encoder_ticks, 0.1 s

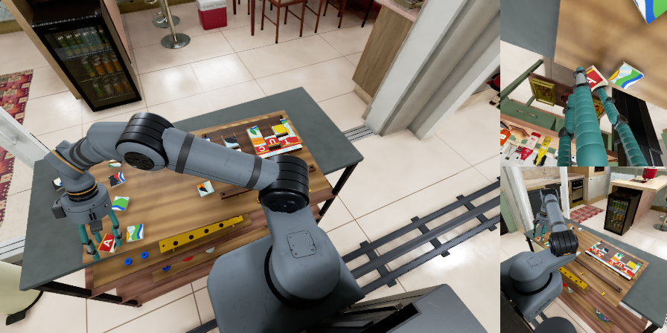R joints 11 -71 62 60 8 70 -31, 360 459 67, -32 22 -92, 78 -48 -39, 58. Torso joints 828. Base. Camera 6 141 770, 52 -22 -82, -39 -92 0
2173,1237,2750,2727,2136,2843,1694,58,828,0,0,2048

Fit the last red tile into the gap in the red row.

2189,1274,2716,2753,2084,2938,1520,51,828,0,0,2048
